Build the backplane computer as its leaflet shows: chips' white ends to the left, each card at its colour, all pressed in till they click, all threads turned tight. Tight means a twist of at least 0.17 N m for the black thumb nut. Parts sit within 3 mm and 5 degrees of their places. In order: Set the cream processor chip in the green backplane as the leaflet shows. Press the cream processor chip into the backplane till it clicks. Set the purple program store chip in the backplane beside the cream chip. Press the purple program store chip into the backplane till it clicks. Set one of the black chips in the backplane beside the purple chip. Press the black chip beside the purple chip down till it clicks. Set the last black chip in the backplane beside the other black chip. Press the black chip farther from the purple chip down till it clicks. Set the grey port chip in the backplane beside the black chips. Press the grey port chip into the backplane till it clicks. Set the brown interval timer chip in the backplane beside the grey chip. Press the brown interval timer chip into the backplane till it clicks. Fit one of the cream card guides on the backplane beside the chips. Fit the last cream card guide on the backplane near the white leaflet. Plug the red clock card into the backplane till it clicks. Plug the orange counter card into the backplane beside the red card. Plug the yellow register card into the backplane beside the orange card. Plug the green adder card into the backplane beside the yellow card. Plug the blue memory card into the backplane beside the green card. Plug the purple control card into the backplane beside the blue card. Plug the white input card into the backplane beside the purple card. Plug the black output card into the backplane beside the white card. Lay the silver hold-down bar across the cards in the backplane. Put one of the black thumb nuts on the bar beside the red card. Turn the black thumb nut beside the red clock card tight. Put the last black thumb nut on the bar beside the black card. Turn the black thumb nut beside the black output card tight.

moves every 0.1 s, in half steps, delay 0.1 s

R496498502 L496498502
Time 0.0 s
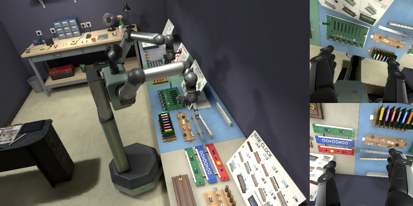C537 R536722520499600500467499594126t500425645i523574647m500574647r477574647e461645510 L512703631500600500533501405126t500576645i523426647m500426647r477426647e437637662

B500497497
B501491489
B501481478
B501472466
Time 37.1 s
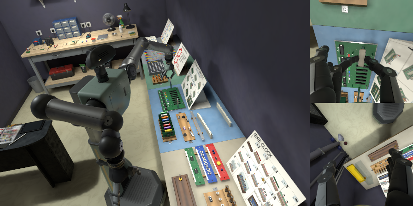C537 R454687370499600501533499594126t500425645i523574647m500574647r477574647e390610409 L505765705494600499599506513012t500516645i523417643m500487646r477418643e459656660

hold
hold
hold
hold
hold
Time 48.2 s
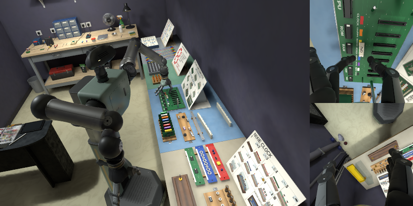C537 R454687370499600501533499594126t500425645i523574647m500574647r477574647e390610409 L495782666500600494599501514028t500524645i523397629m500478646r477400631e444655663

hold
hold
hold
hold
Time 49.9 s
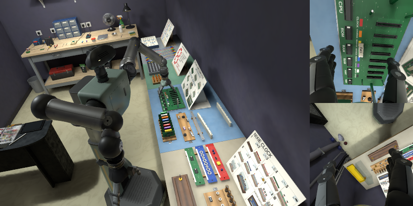C537 R454687370499600501533499594126t500425645i523574647m500574647r477574647e390610409 L495782666500600500599500514126t500576645i523426646m500426647r477426647e443654663

L498496501
L498496501
L497494499t500499500i500501500r500501500
Lt500496500i500505500m500504500r500504500
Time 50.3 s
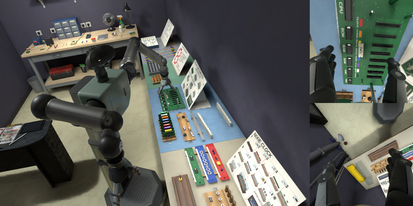C537 R454687370499600501533499594126t500425645i523574647m500574647r477574647e390610409 L495781666500600500599500514126t500576645i523426646m500426647r477426647e443654663

L498496501t500492500i500508500m500507500r500507500
L498494501t500490500i500510500m500510500r500510500
L498490501t500489500i500510500m500510500r500511500
L497490499t500491500i500511500m500510500r500511500
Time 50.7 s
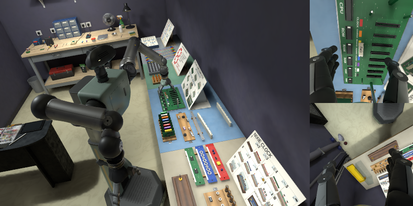C537 R454687370499600501533499594126t500425645i523574647m500574647r477574647e390610409 L495780666500600500599500514115t500567645i523436647m500435647r477435647e443654663

L497492499t500492500i500511500m500510500r500511500
L498498501501498502500t500494499i500512500m500510499r500511499
L498504501t500494499i500512500m500510499r500511499
L498508501500498500500t500493500i500512500m500511500r500511500
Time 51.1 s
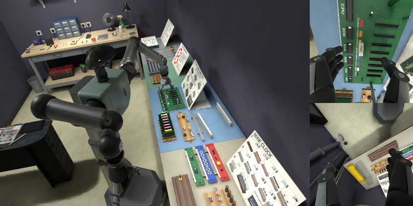C537 R454687370499600501533499594126t500425645i523574647m500574647r477574647e390610409 L495779666499600500599501514094t500558645i523449646m500447647r477448647e442653663

L496508502500498500500t500492500i500512500m500511500r500511500
L496508502499498503500t500491500i500512500m500512500r500511500
L496508502499496503500t500490500i500512500m500512500r500512500
L497508499t500490500i500512500m500512500r500512500
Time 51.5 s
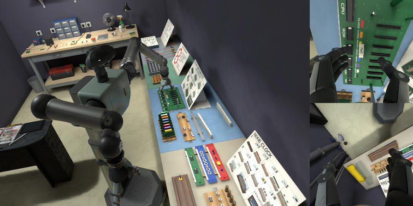C537 R454687370499600501533499594126t500425645i523574647m500574647r477574647e390610409 L495781667498600500599502516073t500551645i523463647m500460646r477461646e444654663

L498506501t500490500i500512500m500512500r500512500
L498506501t500490500i500512500m500512500r500512500
L498508501t500490500i500505500m500512500r500511500e499510503
L497508499t500489500i500505500m500505500r500505500
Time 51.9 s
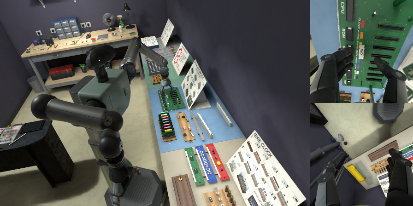C537 R454687370499600501533499594126t500425645i523574647m500574647r477574647e390610409 L494783667498600500599502517049t500540645i523476647m500474647r477475647e445655663

L497506499t500488500i500503500m500505500r500504500
L497506499t500488500i500503500
L499504498t500494500i500501500m500501500r500501500
L499502498t500497499i500503500m500503500r500503500
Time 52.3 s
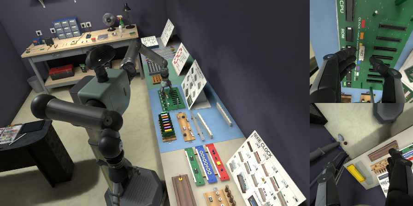C537 R454687370499600501533499594126t500425645i523574647m500574647r477574647e390610409 L494785667498600500599502517031t500528645i523480647m500480647r477480647e445657663

L498502501t500498500i500501500m500501500r500501500
L498502501t500495500
Lt500497500i500501500m500501500r500501500
L497500499t500494498i500502499m500503499r500502499
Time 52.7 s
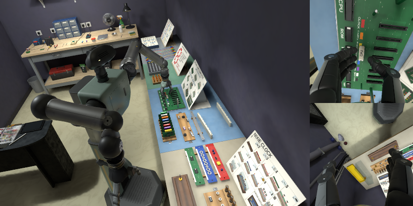C537 R454687370499600501533499594126t500425645i523574647m500574647r477574647e390610409 L495786667498600500599502517026t500524645i523481647m500481647r477481646e446657663

Lt500498500i500499500m500499500r500499500
Lt500498500i500499500m500499500r500499500
hold
hold
L498512501500498500500
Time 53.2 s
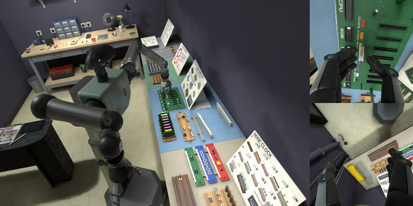C537 R454687370499600501533499594126t500425645i523574647m500574647r477574647e390610409 L495786667498600500599502517023t500521645i523481646m500481646r477481646e446657663

L498526501
L498528501
L498524501t500499500i500501500m500501500r500501500
L498514501t500496500i500504500m500504500r500504500
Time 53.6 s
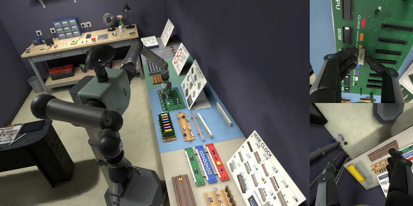C537 R454687370499600501533499594126t500425645i523574647m500574647r477574647e390610409 L495791667498600500598502518022t500521645i523481646m500481646r477481646e448660663

L497506499
L496502497t500496500i500504500m500505500r500504500
Lt500499500i500501500m500501500r500500501
Lt500494498i500503499m500503499r500503499
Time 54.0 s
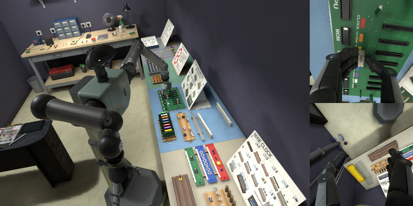C537 R454687370499600501533499594126t500425645i523574647m500574647r477574647e390610409 L495792667498600500598502518015t500518645i523485646m500485646r477485646e449661663

Lt500488496i500506498m500506498r500506498
Lt500484493i500508497m500508497r500508497
L497502499t500486494
L497498499500498500500i500507498m500508498r500507498
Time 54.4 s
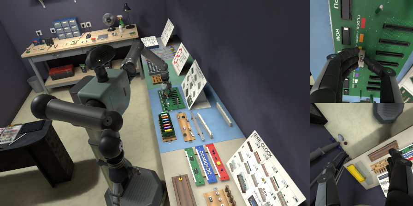C537 R454687370499600501533499594126t500425645i523574647m500574647r477574647e390610409 L495792667498600500598502518010t500514643i523487646m500487646r477487646e449661663

L496484502500492500500
L494470505500484500500t500488495
L492472511500462500500i500507497m500508497r500507497
L488484517500440500500
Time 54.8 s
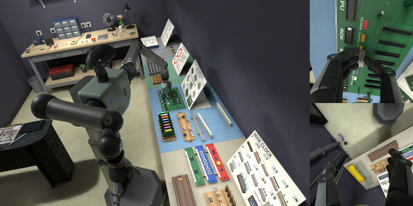C537 R454687370499600501533499594126t500425645i523574647m500574647r477574647e390610409 L494789668498600500596502527009t500514643i523487646m500487646r477487646e447659663

L487492520497428499500
L486494522497426499500e479502503
L487494524500426500500e478506504
L486494522500426500500
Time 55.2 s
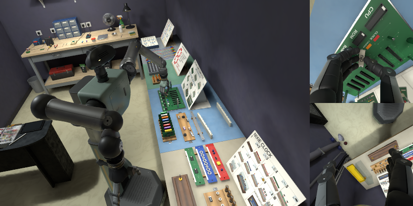C537 R454687370499600501533499594126t500425645i523574647m500574647r477574647e390610409 L492787672499600498569502572009t500514643i523488646m500487646r477487646e443658664

L487494520500428500500
L487494520500428500500
L487492520500426500500
L486492521500428500500e477508503
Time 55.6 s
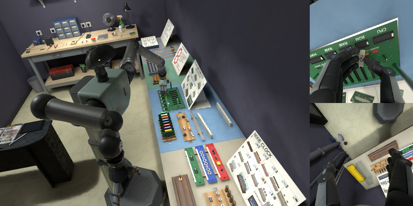C537 R454687370499600501533499594126t500425645i523574647m500574647r477574647e390610409 L489786677500600498521502598009t500514643i523488646m500487646r477487646e440659664

L486494522500428500500
L488494521499428498500
L486494521500426500500
L486494521500426500500
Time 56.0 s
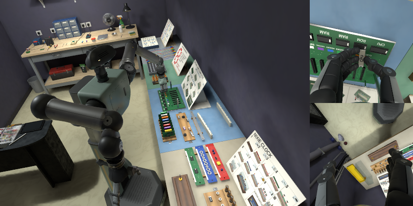C537 R454687370499600501533499594126t500425645i523574647m500574647r477574647e390610409 L487785682501600498467502594009t500514643i523488646m500487646r477487646e435660665

L488494521502428499500
L488494521502428499500e479514502
L486494521500424500500
L487494520499428498500
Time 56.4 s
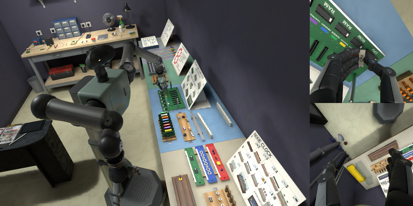C537 R454687370499600501533499594126t500425645i523574647m500574647r477574647e390610409 L485784686501600500423501563009t500514643i523488646m500487646r477487646e431662665

L486494521500426500500
L487494520500428500500
L488498521500428500500e489518501
L489506519500432500500e492522502
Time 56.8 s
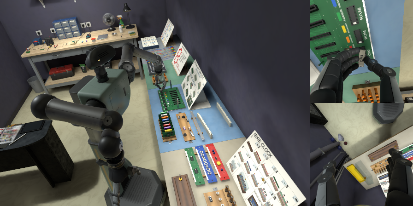C537 R454687370499600501533499594126t500425645i523574647m500574647r477574647e390610409 L482783691501600501401501513009t500514643i523488646m500487646r477487646e428665665

L492524511500456500500e505526502
L496538504
L498528501500498500500
hold
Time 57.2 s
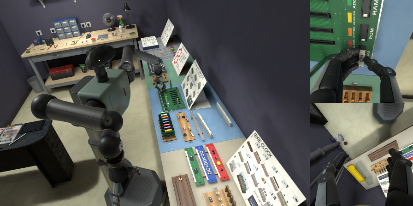C537 R454687370499600501533499594126t500425645i523574647m500574647r477574647e390610409 L481789693501600501401501487009t500514643i523488646m500487646r477487646e428670665

hold
hold
hold
hold
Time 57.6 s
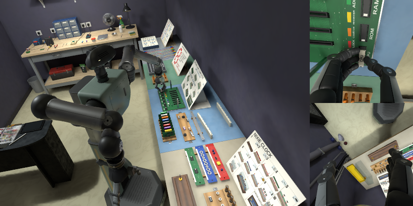C537 R454687370499600501533499594126t500425645i523574647m500574647r477574647e390610409 L481790693500600501401501487009t500514643i523488646m500487646r477487646e429670666

Lm500509496r500506498
hold
hold
hold
L496504497499498498500
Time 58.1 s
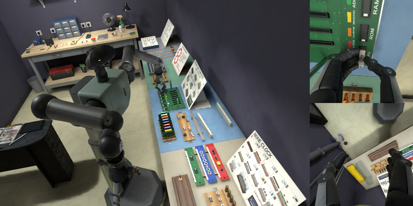C537 R454687370499600501533499594126t500425645i523574647m500574647r477574647e390610409 L481790693500600501401501487009t500514643i523488646m500488646r477487646e429670666

L498508496
L498508496501498497500
L497506499
L497506499
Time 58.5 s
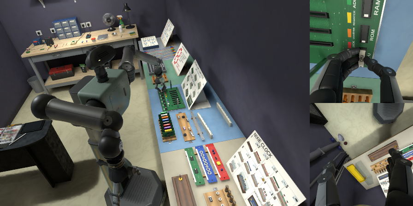C537 R454687370499600501533499594126t500425645i523574647m500574647r477574647e390610409 L481791692502600501401502486009t500514643i523488646m500488646r477487646e429671666

L497506499
hold
Lt500492498i500504499m500506498r500504499
Lt500496500i500502500m500504499r500502500
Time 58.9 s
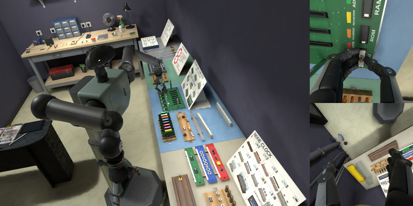C537 R454687370499600501533499594126t500425645i523574647m500574647r477574647e390610409 L481792692502600502401502485010t500515644i523487646m500487646r477486646e429671666

Lt500498500i500501500m500502499r500501500
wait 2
L497502499
L497500499t500498499
Lt500499500i500501500m500501500r500501500
Lt500501500i500499500m500499500r500499500
hold
Lt500501500i500499500m500499500r500499500
Lt500501500i500498500m500499500r500498500
Lt500504500i500496500m500497500r500496500
Lm500497500
Lt500504500i500498500r500498500
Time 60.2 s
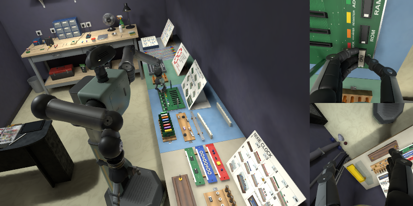C537 R454687370499600501533499594126t500425645i523574647m500574647r477574647e390610409 L481792692502600501401502485014t500517644i523485646m500485646r477484647e429671666

hold
L498496501t500503500
L498480501500498500500
L499468503500492500500t500501500r500499500
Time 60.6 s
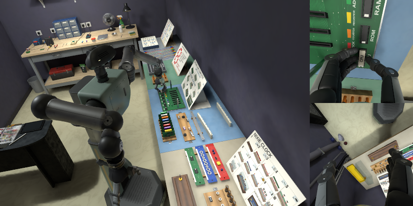C537 R454687370499600501533499594126t500425645i523574647m500574647r477574647e390610409 L481792692502600501401502485020t500521644i523483646m500483646r477482647e429671666

L503476505498470501500i500499500m500499500
L507490510498448501500t500499501
L512498512498438501500
L512502514498436501500
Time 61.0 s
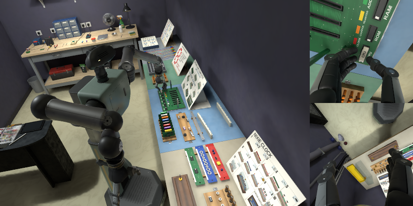C537 R454687370499600501533499594126t500425645i523574647m500574647r477574647e390610409 L483788694501600501409501459021t500521645i523482646m500482646r477481647e428671665

L508502512498446501500
L506500508498460501500e509518500
L502498504500480500500
hold
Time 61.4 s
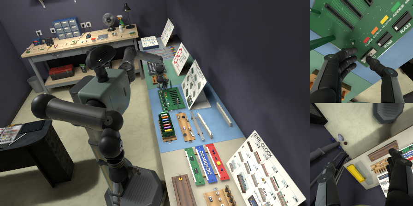C537 R454687370499600501533499594126t500425645i523574647m500574647r477574647e390610409 L485788696500600500429500430021t500520645i523482646m500482646r477481647e431674666

L496498500500500500500
hold
hold
L497508499
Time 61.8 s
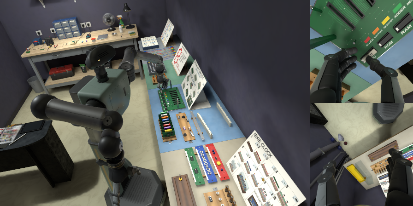C537 R454687370499600501533499594126t500425645i523574647m500574647r477574647e390610409 L485788697500600500429500429021t500520645i523482646m500482646r477481647e431675666

L497516499
L499518498
L500522500t500501500
L501530502
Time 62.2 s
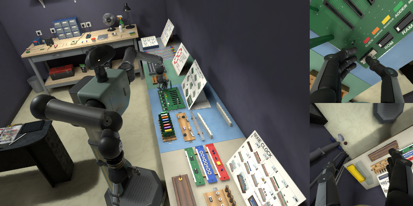C537 R454687369500600501533499594126t500425645i523574647m500574647r477574647e390610409 L484790696499600500429499429019t500519644i523482646m500482646r477481647e432675666

L504534503
L504534504t500505503
hold
Lt500508506
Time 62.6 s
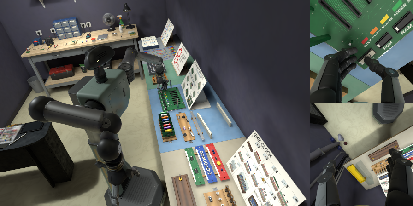C537 R453688369500600501533499594126t500425645i523574647m500574647r477574647e390610409 L484791695499600499429498429017t500516641i523482646m500482646r477481647e434676666

L508530507503500496500t500509506
Lt500510507
Lt500510507
L505528506t500509505
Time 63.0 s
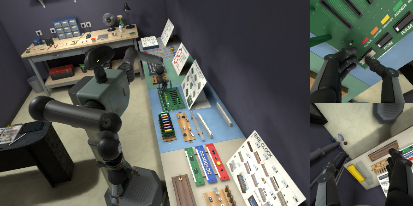C537 R453688369500600501533499594126t500425645i523574647m500574647r477574647e390610409 L484791696498600499430498429018t500517642i523482646m500482646r477481647e434676666

L506510504t500506504i500499501m500499501
L505486497503506496500t500506504
L507458470503526496500t500506503m500499500
L507438438503546496500t500502501
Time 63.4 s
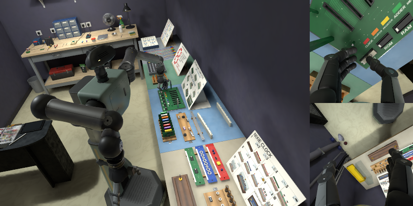C537 R454687371499600501533500594126t500425645i523574647m500574647r477574647e390610409 L485789695499600499427499432024t500522646i523481647m500481647r477481647e433675666

L508446413503560496500t500499499e465472497
L503466403502568499500t500498499e472480498
L506482399500572500500e490486498
L506490403500572500500e499490498
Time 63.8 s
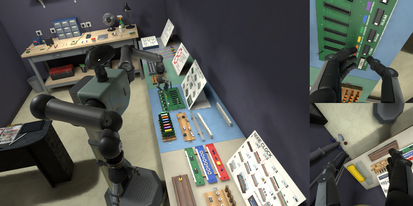C537 R454687369500600501533499594126t500425645i523574647m500574647r477574647e390610409 L487779676500600501404500472024t500522645i523481647m500481646r477481647e425669665

L508490403499574498500
L509488402500574500500
L508488404500570500500
L511488401498572501500
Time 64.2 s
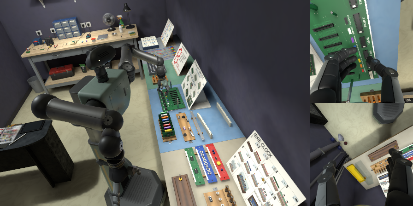C537 R454687370499600501533500594126t500425645i523574647m500574647r477574647e390610409 L489777655501600501403501526023t500522645i523481647m500481646r477481647e426667665

L515488403500572500500e539506503
L517488403500572500500e544516503
L519488403500572500500
L521490407500572500500
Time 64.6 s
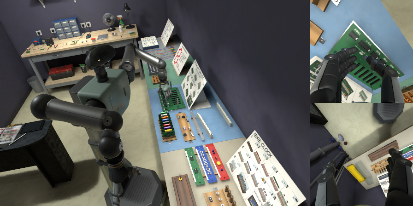C537 R454687370499600501533499594126t500425645i523574647m500574647r477574647e390610409 L493774634501600500431501572023t500522645i523481647m500481646r477481647e434667665

L524490408498572501500
L525488407498572501500
L530488407500572500500
L533488410500570500500
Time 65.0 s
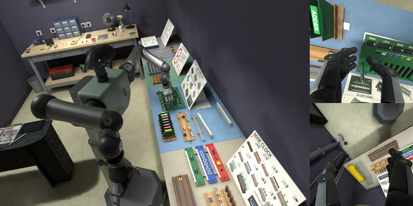C537 R454687370499600501533499594126t500425645i523574647m500574647r477574647e390610409 L499772614500600499479501598023t500522645i523481647m500481646r477481647e450671664

L538488410500570500500
L541488411500572500500
L542488413500572500500
L545488411500572500500e599520442
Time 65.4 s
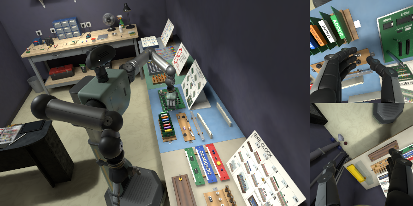C537 R454687370499600501533499594126t500425645i523574647m500574647r477574647e390610409 L507770595499600499533501595023t500522645i523481647m500481646r477481647e471677657

L543492412500570500500e595508435
L542500410500572500500e593494427
L538516410500572500500e591486417
L536534411500570500500e584482412
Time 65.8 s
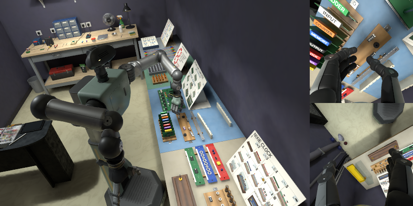C537 R454687370499600501533499594126t500425645i523574647m500574647r477574647e389610409 L517769575498600499577502564023t500522645i523481647m500481646r477481647e492679643

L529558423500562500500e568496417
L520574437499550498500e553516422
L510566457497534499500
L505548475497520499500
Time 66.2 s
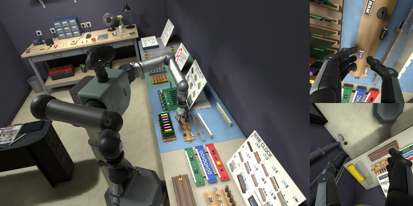C537 R454687369499600501533499594126t500425645i523574647m500574647r477574647e389610409 L523783559498600500597502526023t500522645i523481647m500481646r477481647e507678625

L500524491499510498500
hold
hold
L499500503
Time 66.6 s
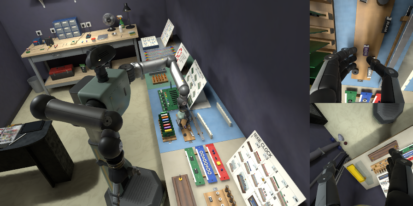C537 R454687370499600501533499594126t500425645i523574647m500574647r477574647e389610409 L524787557498600500598502519023t500522645i523481647m500481646r477481647e509681621

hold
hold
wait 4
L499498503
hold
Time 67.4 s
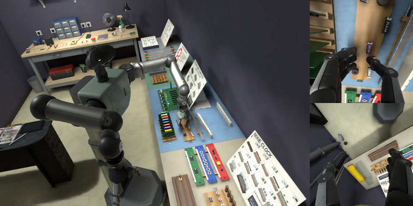C537 R454687370499600501533499594126t500425645i523574647m500574647r477574647e389610409 L524787557498600500598502520023t500522645i523481647m500481646r477481647e509681621

hold
hold
L501488506
L504478512
L512482525500498500500
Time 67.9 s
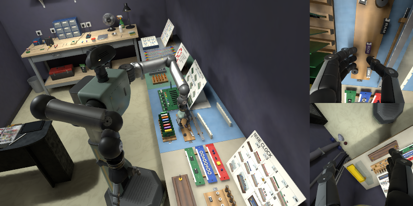C537 R454687370499600501533499594126t500425645i523574647m500574647r477574647e389610409 L524786558498600500598502520023t500522645i523481647m500481646r477481647e509681621

L520494535
L515510530
L507520514
L500516504
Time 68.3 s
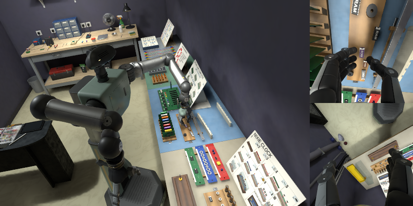C537 R454687370499600501533499594126t500425645i523574647m500574647r477574647e389610409 L527786564498600500598502520023t500522645i523481647m500481646r477481647e507680625

hold
hold
hold
hold
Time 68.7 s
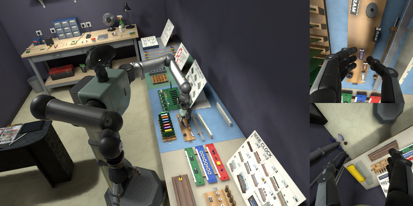C537 R454687370499600501533499594126t500425645i523574647m500574647r477574647e389610409 L528787564498600500598502520023t500522645i523481647m500481646r477481647e507681625

hold
L497512499
L497524499498498501500
L497528499
L499524498500500500500t500497499i500503499m500501500r500502500
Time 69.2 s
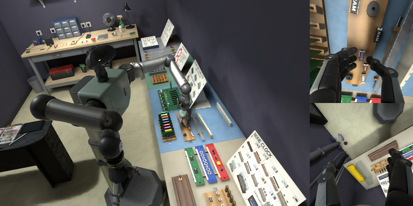C537 R454687370499600501533499594126t500425645i523574647m500574647r477574647e389610409 L527790564498600500598502521023t500522645i523481647m500481646r477481647e507682625

L498516501t500494499i500506499m500504500r500505500
Lt500494500
L496504502i500504500m500504500r500504500
Lt500498500i500501500m500501500r500501500
